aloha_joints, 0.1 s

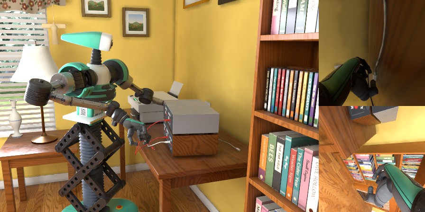R joints 108 86 -126 136 17 -51 25, 456 -310 929, 43 -52 -74, 76 65 -1, 12, tips 17 28 107, 17 66 108, 7 43 75, -10 40 66, -21 39 60. L joints 37 43 -24 45 -12 -56 26, 490 689 772, -38 65 -66, -86 -51 -1, 11, tips 18 -29 106, 17 -66 108, 7 -43 74, -10 -41 65, -21 -39 59. Torso joints 274. Base. Camera 946 -1396 1380, -34 92 -22, 94 35 0
[0.640, 0.743, -0.411, 0.789, -0.214, -0.971, 0.459, 0.11, 0.018, -0.029, 0.106, 0.017, -0.066, 0.108, 0.007, -0.043, 0.074, -0.010, -0.041, 0.065, -0.021, -0.039, 0.059, 1.883, 1.505, -2.199, 2.366, 0.297, -0.886, 0.438, 0.12, 0.017, 0.028, 0.107, 0.017, 0.066, 0.108, 0.007, 0.043, 0.075, -0.010, 0.040, 0.066, -0.021, 0.039, 0.060, 0.274, 0.000, 0.000, 0.000]

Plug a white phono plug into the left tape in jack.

[0.650, 0.725, -0.421, 0.748, -0.233, -0.944, 0.480, 0.11, 0.018, -0.029, 0.106, 0.017, -0.065, 0.108, 0.007, -0.043, 0.074, -0.010, -0.041, 0.066, -0.021, -0.039, 0.059, 1.883, 1.506, -2.199, 2.366, 0.297, -0.886, 0.438, 0.12, 0.017, 0.028, 0.107, 0.017, 0.066, 0.108, 0.007, 0.043, 0.075, -0.010, 0.040, 0.066, -0.021, 0.039, 0.060, 0.274, 0.000, 0.000, 0.000]
